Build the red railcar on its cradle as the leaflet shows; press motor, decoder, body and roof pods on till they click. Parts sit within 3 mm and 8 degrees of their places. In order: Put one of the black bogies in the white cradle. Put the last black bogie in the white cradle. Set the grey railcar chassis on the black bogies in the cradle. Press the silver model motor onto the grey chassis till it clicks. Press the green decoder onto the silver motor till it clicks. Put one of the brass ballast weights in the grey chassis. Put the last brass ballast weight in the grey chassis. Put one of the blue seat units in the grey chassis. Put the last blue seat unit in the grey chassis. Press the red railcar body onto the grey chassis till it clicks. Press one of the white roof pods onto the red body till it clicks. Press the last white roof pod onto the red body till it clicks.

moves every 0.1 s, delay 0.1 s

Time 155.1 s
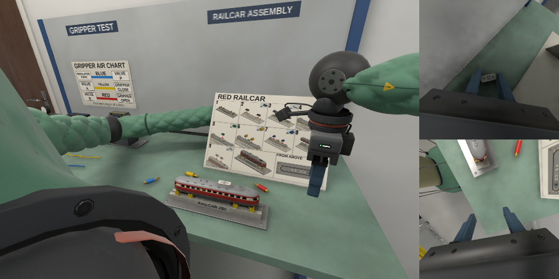C524 R552563340500600500548500588060e635512245 L553596461566575509513500401033e391565443

L487491504
L485494505
L489498503
hold
hold
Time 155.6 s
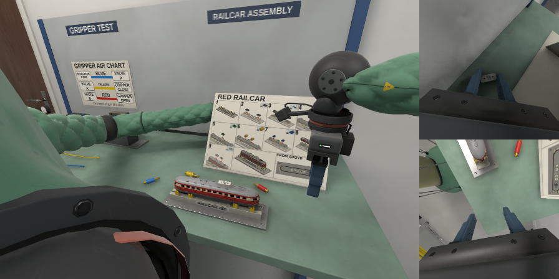C524 R552563339500600500548500588060e635512245 L548594464566575509513500401033e386564443

hold
L493494501500501500500
L485490502500503500500e492493500
L479488502500504500500
L478489501500503500500
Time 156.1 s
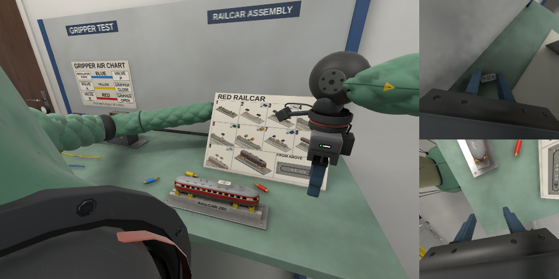C524 R552563340500600500548500588060e635512245 L545592465566575508511500401033e383562443

L475490499500503500500
L470492496500503500500
L462496490
L455500484
L450503480
